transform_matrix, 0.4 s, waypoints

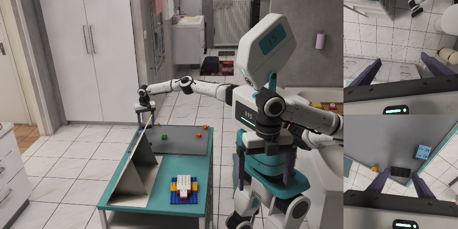R 352 -782 28, -3 -12 -99, 98 -21 0, 73. L 420 420 399, 0 0 -100, -94 34 0, 128. Base. Camera 971 1015 1016, -37 -82 -44, -90 43 -6
right matrix: 0.205 0.978 -0.028 0.352 0.970 -0.207 -0.123 -0.782 -0.126 -0.002 -0.992 0.028; gripper: 0.073
left matrix: -0.340 -0.941 0.000 0.420 -0.941 0.340 0.002 0.420 -0.002 0.001 -1.000 0.399; gripper: 0.128
base: 0.000 0.000 0.000

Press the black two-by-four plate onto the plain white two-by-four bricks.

right matrix: 0.215 0.976 -0.030 0.351 0.968 -0.217 -0.125 -0.782 -0.128 -0.002 -0.992 0.028; gripper: 0.033
left matrix: -0.340 -0.941 -0.003 0.420 -0.941 0.340 0.003 0.421 -0.002 0.004 -1.000 0.399
base: 0.000 0.000 0.001
